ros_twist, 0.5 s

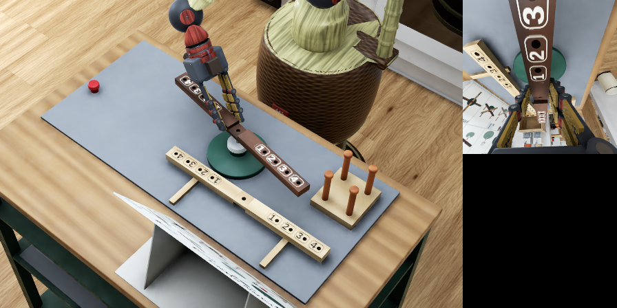R 526 67 987, 11 56 -82, -98 20 0, 35. Camera 1472 869 2346, -49 -41 -77, -64 77 0

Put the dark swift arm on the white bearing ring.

twist: {linear: {x: 0.000, y: 0.001, z: -0.022}, angular: {x: 0.00, y: 0.00, z: 0.00}}
gripper: {position: 0.026}
